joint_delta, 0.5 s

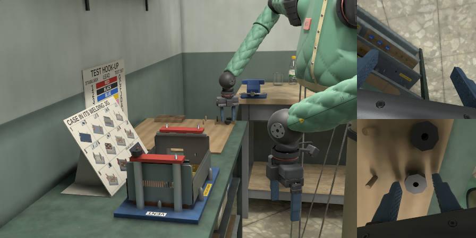R joints 68 107 -121 119 66 -42 -67, 260 -686 40, 0 0 -100, -100 3 0, 47. L joints 84 83 -123 128 63 -61 53, 454 454 103, 0 0 -100, 0 100 0, 110. Torso joints 909. Base. Camera 871 1358 583, -16 -96 -24, -98 18 -4

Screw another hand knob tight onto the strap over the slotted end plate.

R496488490491491515511500 L500501500501499500500500 B500500500
